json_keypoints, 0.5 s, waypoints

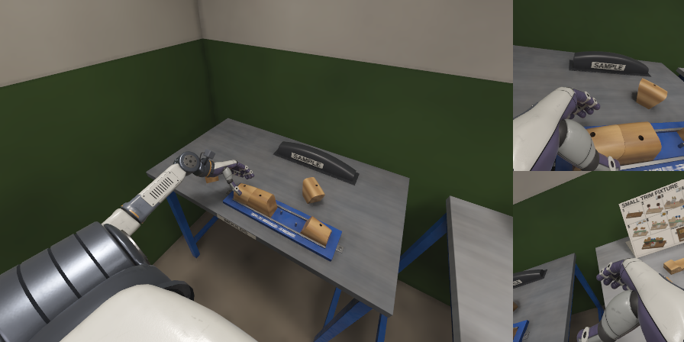R 469 -357 1129, 28 77 -57, 94 -34 0, 82, tips 15 -1 125, 21 95 126, 4 95 125, -12 96 122, -28 96 106. L 517 408 981, 16 -72 -67, -98 -21 0, 82, tips 15 2 125, 21 -95 126, 4 -95 125, -12 -95 122, -28 -97 106. Base. Camera 116 50 1534, 59 45 -68, 60 -80 0
{"right": {"points": [435.7, -449.6, 1197.4, 421.3, -339.7, 1129.0, 516.7, -374.4, 1128.6], "thumb": [14.9, -1.5, 124.6], "index": [21.1, 94.8, 125.6], "middle": [4.0, 95.4, 125.4], "ring": [-12.5, 95.8, 121.7], "little": [-28.0, 96.4, 106.4]}, "left": {"points": [497.5, 495.4, 1061.5, 467.1, 397.5, 981.0, 566.6, 419.4, 981.2], "thumb": [15.1, 2.1, 124.5], "index": [20.6, -94.8, 125.7], "middle": [4.0, -94.9, 125.4], "ring": [-12.2, -95.5, 121.8], "little": [-27.7, -97.0, 106.2]}, "base": [0.0, 0.0, 0.000]}

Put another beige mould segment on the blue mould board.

{"right": {"points": [435.7, -449.5, 1197.5, 421.3, -339.6, 1129.0, 516.7, -374.3, 1128.6], "thumb": [14.5, -1.3, 124.9], "index": [21.0, 94.8, 125.7], "middle": [4.0, 94.8, 125.4], "ring": [-12.5, 96.3, 121.7], "little": [-28.2, 96.9, 106.1]}, "left": {"points": [450.7, 518.6, 1083.1, 481.4, 421.9, 1001.2, 550.2, 496.9, 1001.7], "thumb": [15.2, 2.0, 124.6], "index": [20.6, -95.0, 125.7], "middle": [4.0, -95.0, 125.4], "ring": [-12.1, -95.4, 121.7], "little": [-27.6, -96.2, 105.9]}, "base": [0.0, 0.2, 0.000]}
